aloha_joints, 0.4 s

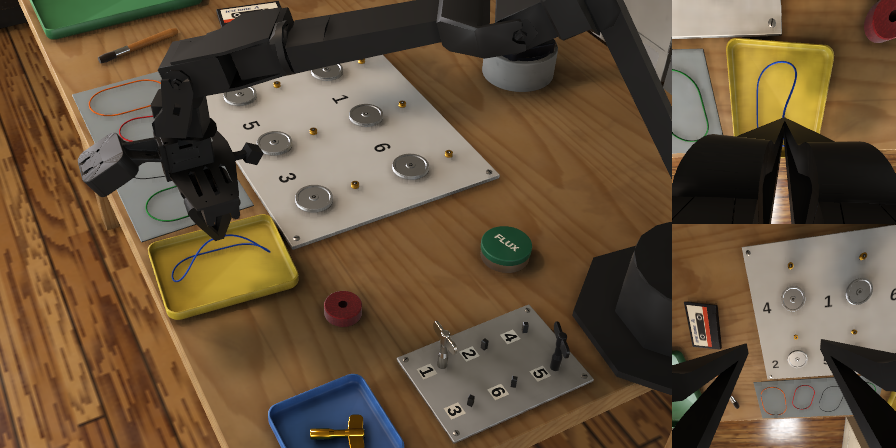R joints 58 17 80 -2 84 55, 296 -99 148, 1 -3 -100, -7 100 -3, 66. L joints 28 32 75 0 75 29, 494 241 59, -2 1 -100, -2 100 1, 0. Camera 591 932 708, -23 -69 -68, -94 33 -2
[0.486, 0.551, 1.303, -0.001, 1.314, 0.509, 0.00, 1.018, 0.304, 1.397, -0.027, 1.462, 0.952, 1.00]

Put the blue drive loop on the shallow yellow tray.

[0.435, 0.544, 1.428, -0.002, 1.183, 0.469, 0.00, 1.018, 0.304, 1.397, -0.027, 1.462, 0.952, 1.00]
